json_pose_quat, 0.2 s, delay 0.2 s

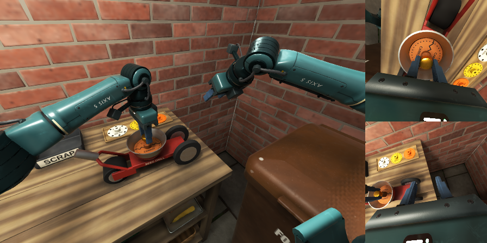R 517 -298 262, 68 7 -73, 10 -99 0, 48. L 518 -48 148, 2 1 -100, 96 29 2, 30. Base. Camera 112 -31 479, 77 -29 -57, -35 -94 0
{"right": {"position": [0.517, -0.298, 0.262], "rotation": [0.018, -0.929, -0.048, -0.367], "gripper": 0.048}, "left": {"position": [0.518, -0.048, 0.148], "rotation": [0.003, 0.594, 0.804, 0.009], "gripper": 0.030}, "base": [0.000, 0.000, 0.000]}

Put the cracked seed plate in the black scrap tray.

{"right": {"position": [0.516, -0.255, 0.244], "rotation": [0.023, -0.930, -0.067, -0.361]}, "left": {"position": [0.527, -0.041, 0.185], "rotation": [0.023, 0.598, 0.801, 0.015], "gripper": 0.000}}
